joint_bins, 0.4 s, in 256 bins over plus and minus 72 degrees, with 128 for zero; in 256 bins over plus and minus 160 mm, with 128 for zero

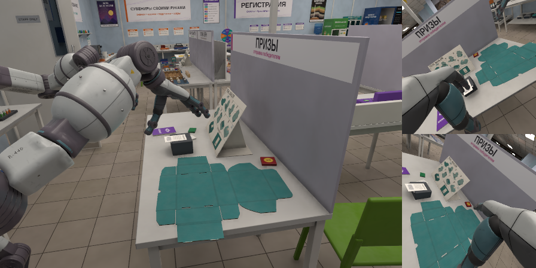R joints 85 28 -48 93 53 -84 17, 822 -60 1104, -1 -3 -100, 86 50 -2, 119, tips 24 -38 140, 35 166 132, 6 181 134. L joints 48 65 -17 131 54 -87 43, 592 340 1071, -1 0 -100, -100 0 1, 87, tips 22 -5 154, 30 -112 155, 6 -112 154. Torso joints 494. Base. Camera 791 -833 1400, 13 91 -39, 99 -16 -3

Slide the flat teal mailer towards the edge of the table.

123 120 124 107 142 144 83 255 128 128 128 128 130 126 128 128 128 124 113 113 128 100 132 134 173 128 125 128 128 131 128 128 131 128 128 128 128 128
